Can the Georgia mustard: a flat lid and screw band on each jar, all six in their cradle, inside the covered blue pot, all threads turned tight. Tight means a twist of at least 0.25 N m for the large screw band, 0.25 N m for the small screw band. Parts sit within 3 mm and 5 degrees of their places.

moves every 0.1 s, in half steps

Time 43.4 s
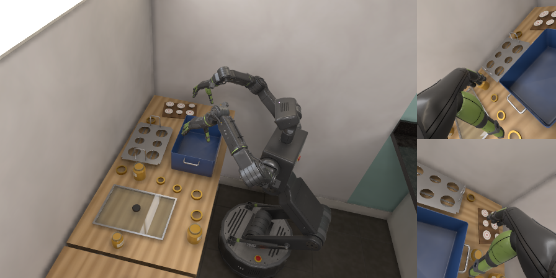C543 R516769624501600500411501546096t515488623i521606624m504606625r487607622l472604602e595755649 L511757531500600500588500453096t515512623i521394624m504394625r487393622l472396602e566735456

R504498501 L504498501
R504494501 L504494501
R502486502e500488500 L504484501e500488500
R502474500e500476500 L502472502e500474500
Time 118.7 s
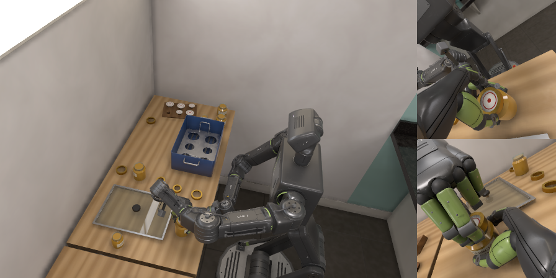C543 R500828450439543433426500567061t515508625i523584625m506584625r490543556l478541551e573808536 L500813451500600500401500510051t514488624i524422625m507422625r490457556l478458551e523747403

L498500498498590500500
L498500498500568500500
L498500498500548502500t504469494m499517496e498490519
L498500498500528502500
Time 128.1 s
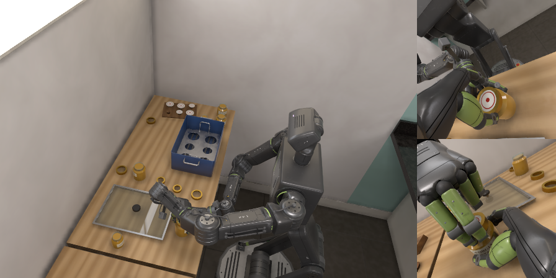C543 R500828450440543433426500567061t516508624i524584625m506584625r490543556l478541551e574807536 L500814450500600501400500495052t515487624i524421625m506420625r490457556l478458551e523748400

L500498502498534502500
L500498502498534502500
L503496503498534500500e494492528
L500496502498534500500
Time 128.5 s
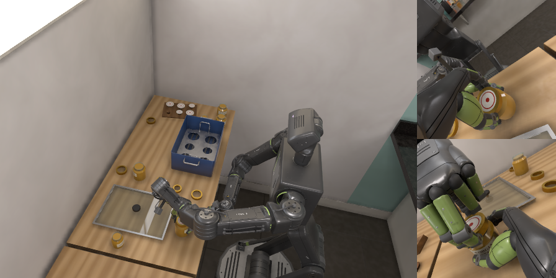C543 R500828450440543433426500567061t516508624i524584625m506584625r490543556l478541551e574807536 L500815450500600500402500520052t515487624i524421625m506420625r490457556l478458551e522748405

L500496502498534500500
L500496502498526502500
L500498502498514502500
Rt499531495 L502496502
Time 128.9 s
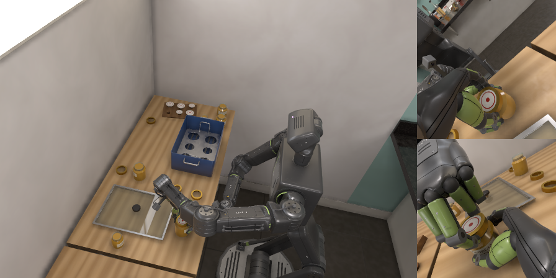C543 R500828450439543433426500567061t516508624i524584625m506584625r490543556l478541551e573808536 L499815450500600500406500534052t517486625i523420625m506420625r490457556l478458551e522747407

Lt497470493
hold
L500496502500504500500
L500496502500508500500t496470492
L502496502498510502500
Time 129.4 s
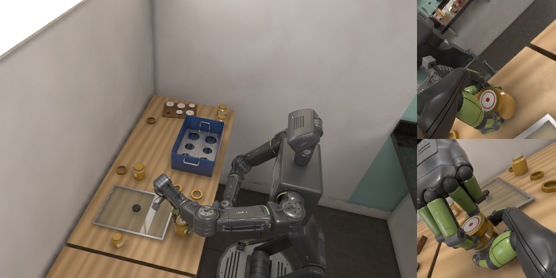C543 R500828450439543433426500567061t516508624i524584625m506584625r490543556l478541551e574808536 L499814450500600501406500535052t517486624i523420625m505420625r490457556l478458551e522747408

hold
Lt495470493i500517497
R502498502500500500500 L502498502500500500500
hold
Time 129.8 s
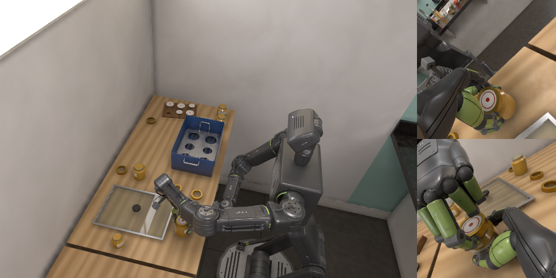C543 R500828450439543434427500568061t516508624i524584625m506584625r490543556l478541551e574808535 L500815450500600501407500537051t517486624i524421625m505420625r490457556l478458551e522747408

Rt498532495
Lt494470493i498516498
hold
Rt498526497i499488499m500488498
Rt499510500i500496500m500495500 L502496502500494500500
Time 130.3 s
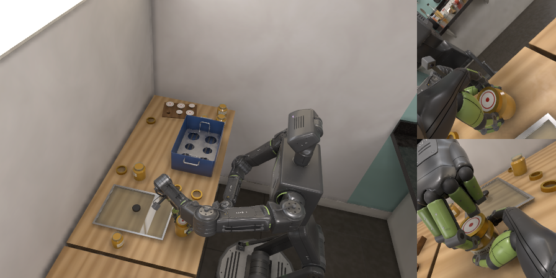C543 R500828450438543434427500568061t516508625i524584625m506584625r490543556l478541551e574808535 L500815450500600500407500536051t516486624i524421626m505420625r490457556l478458551e522747408

Rt500499500i500501500m500501500 L502498502500484500500
Rt500497500i500503500m500503500 L502498502500480502500
Rt500496500i500505500m500505500 L503498503500482502500
Rt499486499i500515500m500515500r500498503l501498502 L505498503500490500500t501470493i498515497
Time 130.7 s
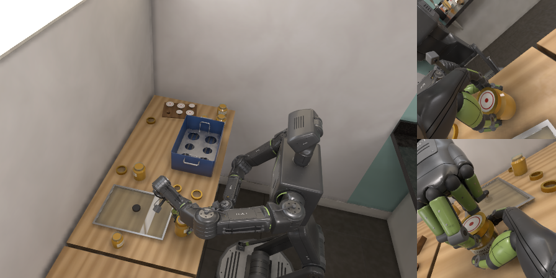C543 R500828450439543434426500568068t516504625i524587625m506588625r490543556l478541551e574808536 L499814450500600500403500524051t509486624i525422626m507419625r490457556l478458551e522748406

Rt499488499i500512500m500516500r500498506l501498505 L505498503500496500500
Rt499493500i500508500m500509500r500499504l500499504 Lt506470494m500518496
R502496502m500501500r499501505l500499503 L502498502
Rr500499505l500500502 Lt508469494
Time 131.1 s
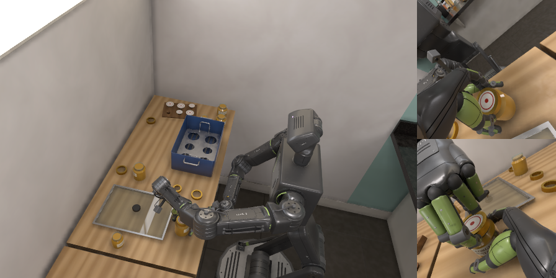C543 R500828450439543433426500568092t515493624i524600625m506601625r490541561l478539555e574808536 L499815450500600501402500522051t509487624i525422625m507420626r490457556l478458551e522748405

Rt500501500r500499505
Rl501500502
hold
Rl500500502
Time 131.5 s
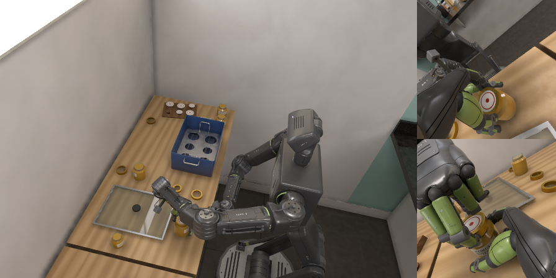C543 R500828450439543433426500568091t515494624i524600626m506600625r490540566l479539558e574808536 L499815450500600501402500522051t513488624i525422625m507421626r490457556l478458551e522748405

Rl500500502 Lt504468493i497514498m499516496
R505496505 L504496501
R516494517 L504486501
R530490533 L503476503
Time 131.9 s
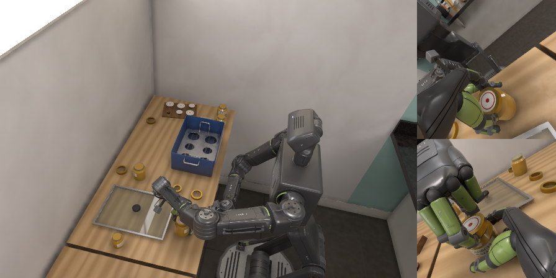C543 R501828451439543433426500568091t515494624i524600626m506600625r490540566l479539559e574809537 L500814450500600500402500522052t514487624i524422625m507421626r490457556l478458551e522748405

R545486548e520502553 L503460503t505468493m499516496
R549482555e521500559 L503448503
R539478549e517496550 L502438502e502468500
R523472540505500497500e504488538 L504440499e502470500
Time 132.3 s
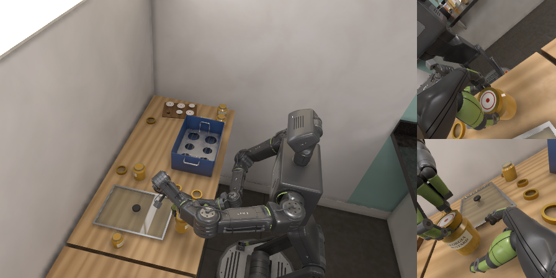C543 R510824462439543434426500568091t515494624i524600626m506600625r490540566l479539559e579809549 L500805451500600501402500522052t516487624i524421626m506421626r490457556l478458551e522743404

R499462541515500486500e480470531 L502452500e502478502
R478460550527500474500e459454527 L502468500e501488504
R469460558538500465500e443438520 Le501494504
R468462560545498460500 L502492502t501468493i498515497
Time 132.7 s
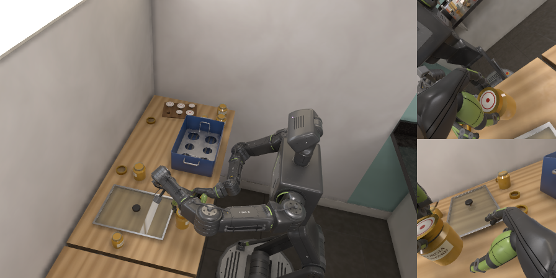C543 R507818473448564443427500568091t515494624i524600626m506600625r490540566l479539559e571800554 L500798450500600500402500522052t517487624i524421626m506421626r490457556l478458551e523740404

R468462560548496457500
R468466558548494457500
R468466558548490459500e446420495
R468466558547484461500e453418498
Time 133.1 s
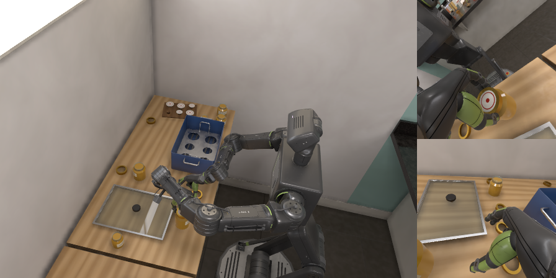C543 R500812486474592470423499564091t515494624i524600626m506600625r490540566l479539559e559784554 L500798451500600500402500522052t516487624i524421625m506421626r490457556l478458551e523740404

R468466560546474466500
R468468562541462473500
R469470564531452483500
R471472564519446492500
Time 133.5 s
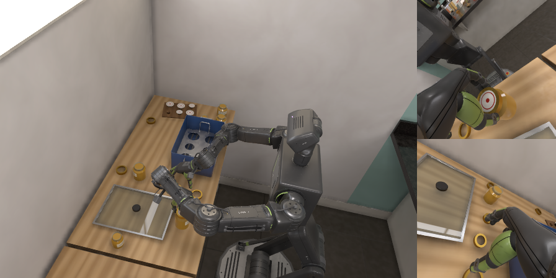C543 R494806500498600496409500542091t515494624i524600626m506600625r490540566l479539559e555770558 L500798450500600500402500522052t516487624i524421625m506421626r490457556l478458551e523740404

R474474561509448496500
R477476556504458499500
R483480545502474500500
R489486533500488500500 Lt500468493
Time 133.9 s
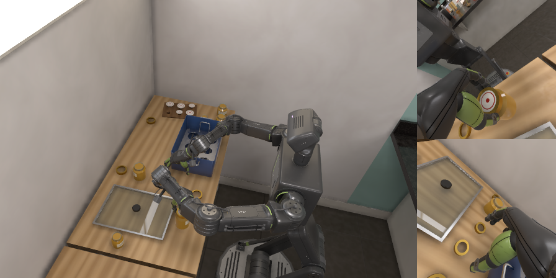C543 R488801512500600500401500513091t515494624i524600626m506600625r490540566l479539559e559766569 L500798451500600500402500522052t516487624i524421625m506421626r490457556l478458551e523740404

R495492515
R501496504
R502496500500500502500
hold
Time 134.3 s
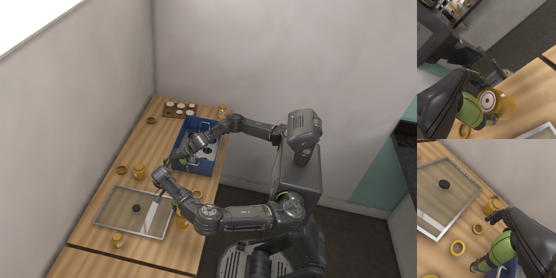C543 R487800514500600500401500511091t515494624i524600626m506600625r490540566l479539559e560765570 L500798451500600500402500522051t514487624i524422625m506421626r490457556l478458551e523740404

hold
hold
B501500500
B502499500
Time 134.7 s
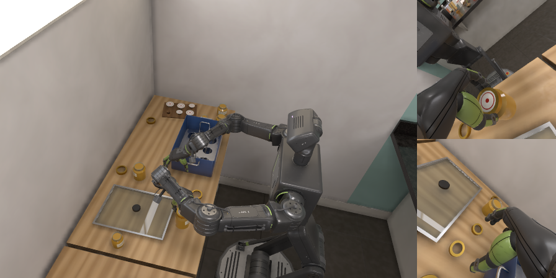C543 R487800514500600500401500511091t515494624i524600626m506600625r490540566l479539559e560765570 L500798451500600500402500522051t514487624i524422625m506421626r490457556l478458551e523740404

Lt504468493 B504498500
B505498500
B507497500
B508497500
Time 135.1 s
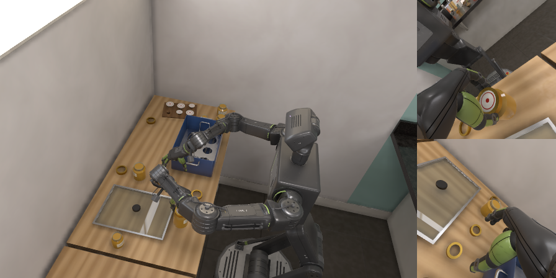C543 R485800516500600500401500511091t515494624i524600626m506600625r490540566l479539559e558765571 L497798452500600500402500522052t515487624i524421625m506421626r490457556l478458551e521740405

B508496501
B508496501
B509496500
B510496500
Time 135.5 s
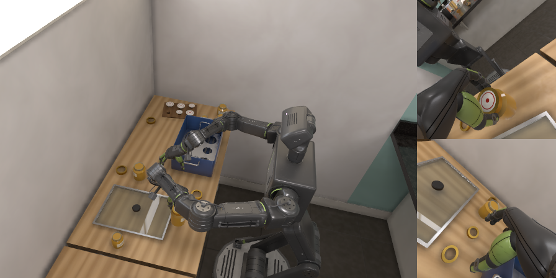C543 R482800518500600500401500511091t515494624i524600626m506600625r490540566l479539559e555765574 L494798455500600500402500522052t515487624i524421625m506421626r490457556l478458551e518740407

B510496500
B510496501
B509496500
R504498499 B508496500
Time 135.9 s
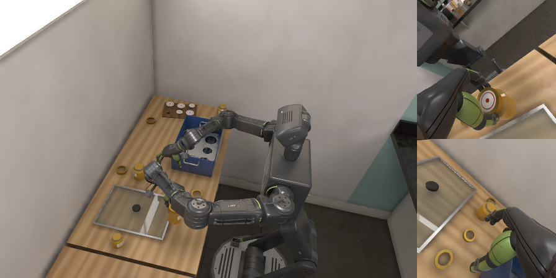C543 R478800520500600500401500511091t515494624i524600626m506600625r490540566l479539559e551765576 L490798457500600500402500522052t515487624i524421625m506421626r490457556l478458551e514740410

B508497500
B507497501
B506498500
B504498500
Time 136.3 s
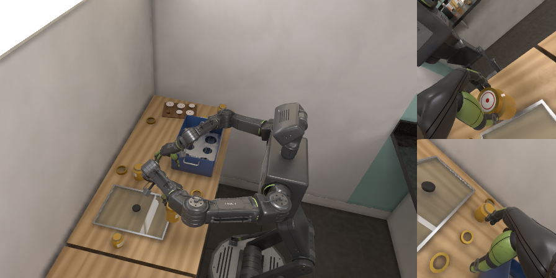C543 R475800522500600500401500511091t515494624i524600626m506600625r490540566l479539559e548765578 L488798459500600500402500522052t515487624i524421625m506421626r490457556l478458551e512740412

B503499500
hold
hold
B501499500
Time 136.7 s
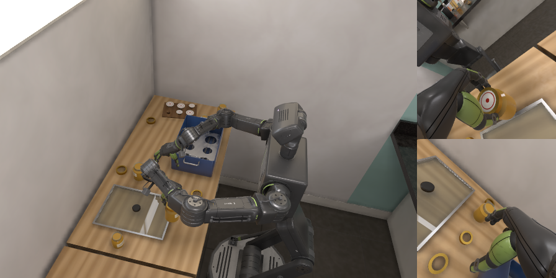C543 R475800522500600500401500511091t515494624i524600626m506600625r490540566l479539559e548765579 L487798459500600500402500522052t515487624i524421625m506421626r490457556l478458551e511740412

B503498500
B504498500
B505498500
B507497500
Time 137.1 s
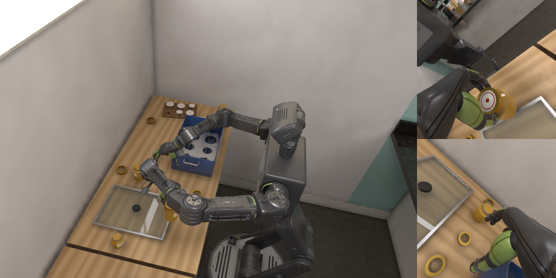C543 R473800523500600500401500511091t515494624i524600626m506600625r490540566l479539559e546765580 L486798460500600500402500522052t515487624i524421625m506421626r490457556l478458551e509740413

B508497500
B508497500
B509496501
L504494499 B509496501
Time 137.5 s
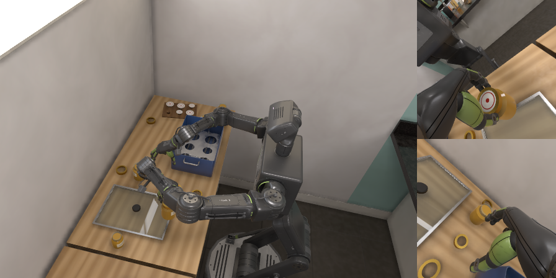C543 R470800525500600500401500511091t515494624i524600626m506600625r490540566l479539559e543765582 L483798462500600500402500522052t515487624i524421625m506421626r490457556l478458551e506740415

B510496500
B510496500
B509496500
B508496501
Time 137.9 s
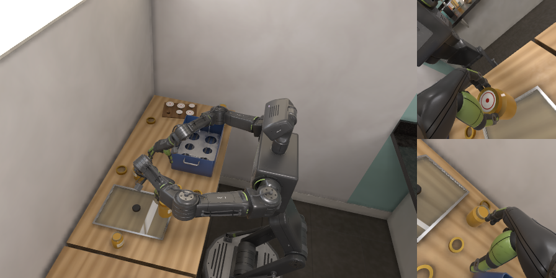C543 R466800528500600500401500511091t515494624i524600626m506600625r490540566l479539559e539765584 L479798465500600500402500522052t515487624i524421625m506421626r490457556l478458551e503740418

B508496500
B508497500
B507497500
B505498500
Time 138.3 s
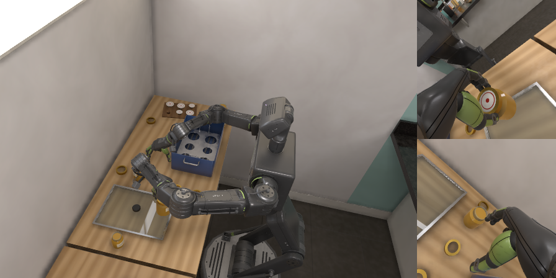C543 R463800530500600500401500511091t515494624i524600626m506600625r490540566l479539559e536765586 L476798467500600500402500521052t515487624i524421625m506421626r490457556l478458551e500740420

B504498500
Lt501468493 B503499500
hold
B501500500
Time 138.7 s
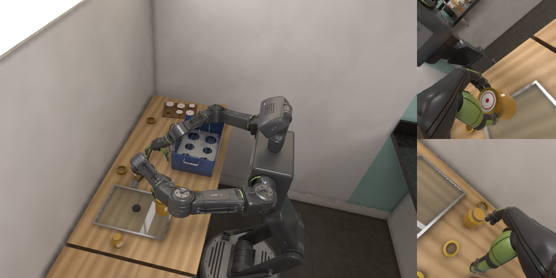C543 R462800530500600500401500511091t515494624i524600626m506600625r490540566l479539559e535765587 L475798467500600500402500521052t514487624i524422625m506421626r490457556l478458551e499740420

B503498500
B506497501
B507497501
B507497500
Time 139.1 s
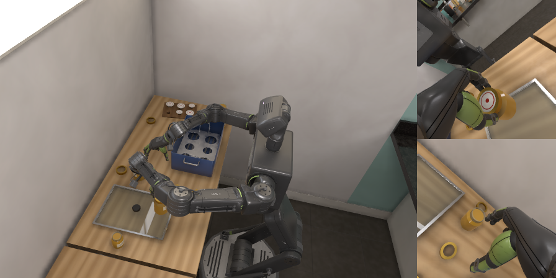C543 R460800532500600500401500511091t515494624i524600626m506600625r490540566l479539559e533765588 L473798469500600500402500521052t514487624i524422625m506421626r490457556l478458551e497740422

B505498500
hold
hold
hold
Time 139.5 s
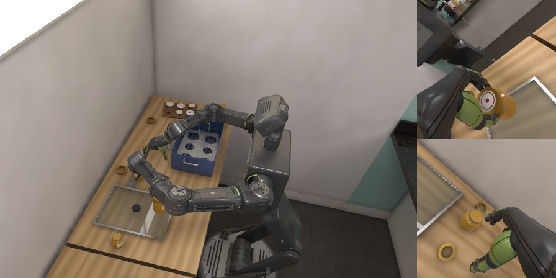C543 R460800532500600500401500510091t515494624i524600626m506600625r490540566l479539559e532765589 L472798469500600500402500521052t514487624i524422625m506421626r490457556l478458551e496740422

Lt503468493
hold
hold
hold
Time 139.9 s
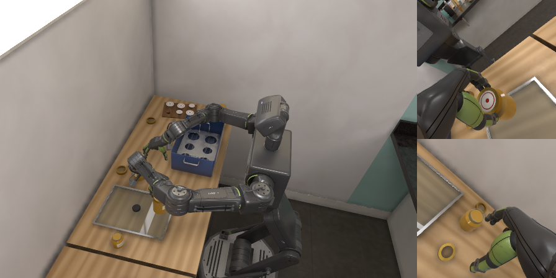C543 R459800532500600500401500511091t515494624i524600626m506600625r490540566l479539559e532765589 L472798469500600500402500521052t514487624i524422625m506421626r490457556l478458551e496740422

hold
hold
hold
hold
hold
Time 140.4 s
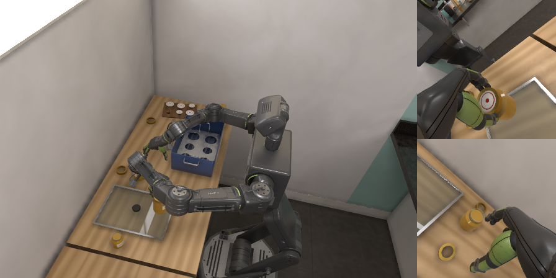C543 R460800532500600500401500510091t515494624i524600626m506600625r490540566l479539559e532765589 L472798469500600500402500521052t514487624i524422625m506421626r490457556l478458551e496740422

Ri499500500m500496500
Rt500498500i497502500m499478495
Rt500496499i494504499m499453477
Rt500495498i493505498m500453459 Lt504468493
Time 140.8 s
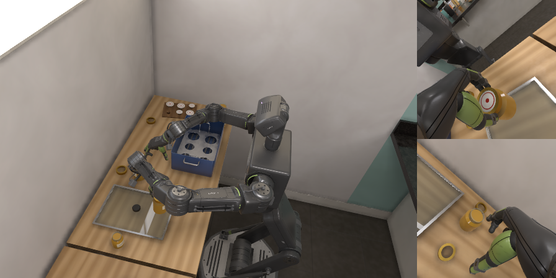C543 R459800532500600500401500510077t515492624i519603625m506563611r490540566l479539559e532765589 L472798469500600500402500521052t514487624i524422625m506421626r490457556l478458551e496740422

Rt500496499m500470457
Rm500491475
Rm501497490
Rm500499496
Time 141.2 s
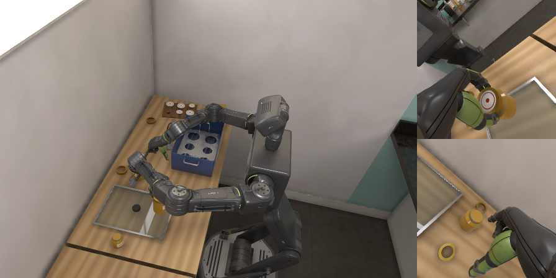C543 R459800532500600500401500510071t515488623i516603625m506544577r490540566l479539559e532765589 L472798469500600500402500521052t515487624i524421625m506421626r490457556l478458551e496740422

hold
hold
Le496522503
hold
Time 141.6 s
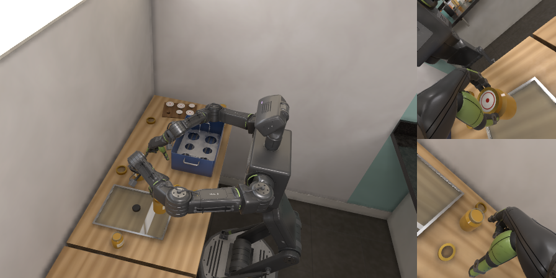C543 R460800532500600500401500510071t515488623i516603625m506544574r490540566l479539559e532765589 L472798469500600500402500521052t515487624i524421625m506421626r490457556l478458551e496741422

R503494505t500509501i499491501 L505492503e498524502
R508482517t500511501i499488501 L511476514500498500500e498510509
R514472538500502500500t500513500i499490500 L523466530500490500500e497496513
R522476567500506500500t500510496i500495498 L534462554500474502500e497486515
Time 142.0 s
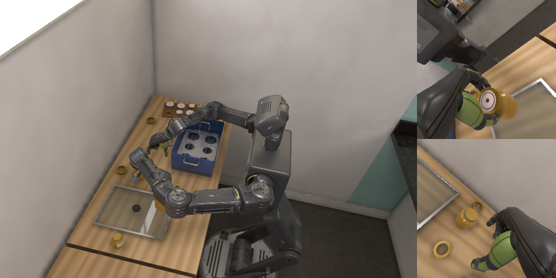C543 R461796538500600500401500512051t515501624i515590626m506544574r490540566l479539559e534764592 L475794473500600500401500516052t516487624i524421625m506421626r490457556l478458551e496743422

R529488590500512500500t500511490i500493489 L544468573500460500500e499488515
R532494604500518500500t500511487i500490487 L547472578500448500500e501490506
R532490608500524500500t501512497i501492499m500500498r500500499l500500499 L548472576500440500500e502492498
R533490608500526500500t500501498i500499495m501500500r500501500l501500500 L546472572500436500500e503488493
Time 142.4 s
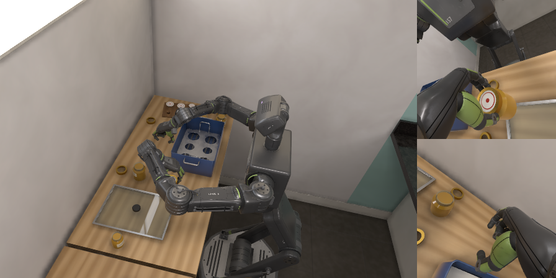C543 R467795560499600500403499526032t516516615i515581619m506544573r490540566l479539559e545763604 L485788490500600500403500477052t516487624i524421625m506421626r490457556l478458551e496741423

R532492606500526500500t500502496i501499499r500501500 L545474570502436500500e502490491
R533492608500528500500t500508493i501491495m500500498r500500498l500500499 L545476570502436502500e504486489
R532492608500528500500t500499497i500500497m499500500r500499500l500500501 L544474573502436502500t501468493e505476493
R532492608500528498500t500502501i500496497m500500499r500500499l500500499 L544474573502436502500e504472499
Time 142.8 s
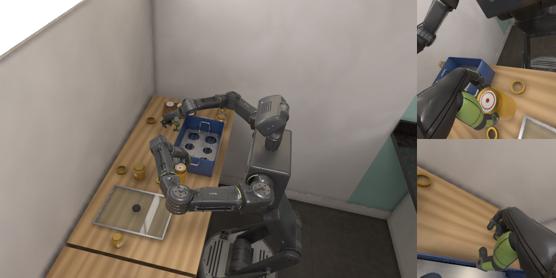C543 R474794583499600500411500545027t516518610i516576613m506544573r490540565l479539559e558761613 L494784505499600499424499435052t515487624i524421625m506421626r490457556l478458551e497737421

R532490608500528500500t499493501i499505497m500500502r500500501l500500501 L544474573502436500500e505466503
R532492608502526500500t499500500i500501500m500500501 L545474570502434500500e506456511
R532492606502526500500t500497498i500504499 L543472571502434502500e510442520
R532490606500528500500i500502499 L543472571502436502500e515428534
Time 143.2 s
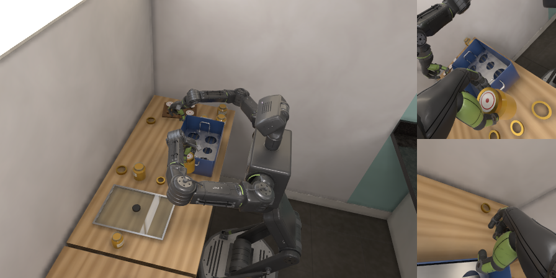C543 R480793607500600500421500562031t515515610i515579611m506544574r490540566l479539560e570758619 L503779521500600499462499408052t515487624i524421625m506421626r490457556l478458551e498727424

R532492606500528500500 L543472571502436502500e525412550
R532494606500528500500 L544472573502436502500e538394566
R532498606500526500500 L544472573502436502500e558382584
R532500606502526500500 L543472571502436502500e582378599
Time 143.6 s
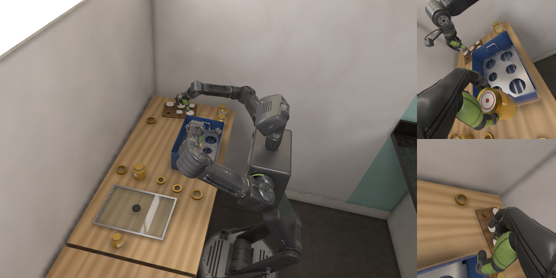C543 R487792631500600499435501576033t515514609i515580610m506544574r490540566l479539560e578756622 L512774537500600499507499400052t514487624i524421625m506421626r490457556l478458551e506705438

R532508604502528500500 L545476570502438502500e603390611
R531516602502528500500 L545484570502438502500e597426613
R531528600500528500500 L540502565502444500500e564474601
R528542594502528500500 L534526554502460500500e526512587
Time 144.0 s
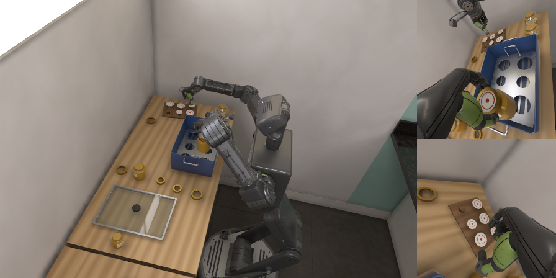C543 R494798653500600499453501588033t515514609i515580610m506544574r490540566l479539560e581756623 L522774552499600499547500412052t514487624i524421625m506421626r490457556l478458551e525689460

R524556585502526502500 L522548538502474500500e496536568
R520572569502524502500 L512566518e471554549
R517580552502520500500 L505572503e457564531
R513578532502512500500 L503566495500498500500e451570520
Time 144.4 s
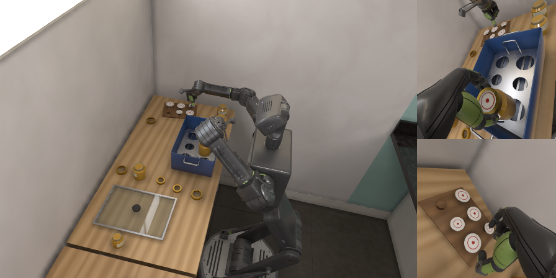C543 R497814668500600499467501595033t515514609i515580610m506544574r490540566l479539560e580760622 L523789556500600500554500416052t514487624i524422625m506421626r490457556l478458551e520699470

R508568517500506500500 L503554495e454570514
R506550507500504502500 L504542497e461562510
R504530501 L504528497e473548506
R504512497 L504510497
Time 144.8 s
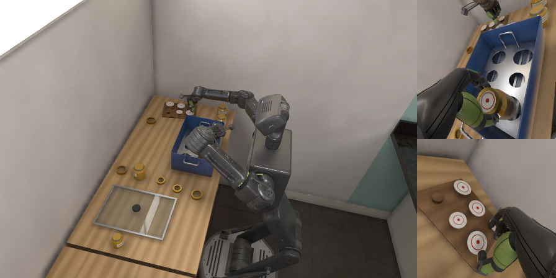C543 R498824670500600499470501595033t515514609i515580610m506544574r490540566l479539560e578763621 L523798556500600500555500416052t514487624i524422625m506421626r490457556l478458551e512711472

hold
hold
hold
hold
